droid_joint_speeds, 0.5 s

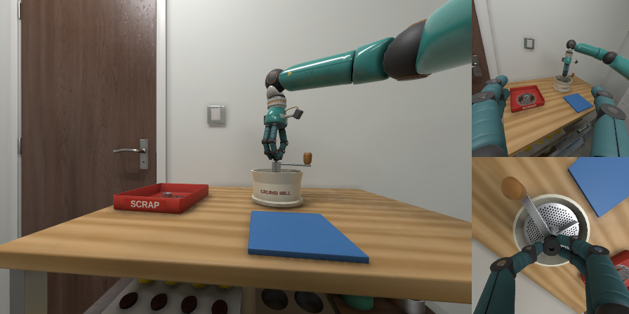R joints 119 78 -80 74 -77 98 94, 578 -369 148, 0 0 -100, -34 94 0, 19, tips 0 -18 145, 12 17 146, -12 19 146. L joints 46 58 29 131 -76 61 -90, 440 179 319, 48 -87 -7, -87 -49 8, 126, tips 0 75 145, 12 -74 147, -12 -74 147. Torso joints 393. Base. Head -25 0. Camera 178 -38 142, 91 -42 0, -42 -91 0

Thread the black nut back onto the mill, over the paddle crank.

[0.07, 0.02, -0.10, 0.02, 0.05, -0.03, 1.91, 0.96, 0.000, 0.000, 0.000, 0.000, 0.000, 0.000, 0.000, 0.000, 0.000, 0.00, 0.00, 0.00, 0.00, 0.00, 0.00, 0.00, 0.00, 0.000, 0.000, 0.000, 0.000, 0.000, 0.000, 0.000, 0.000, 0.000, 0.001, 0.000, 0.000, 0.000, 0.00, 0.00]
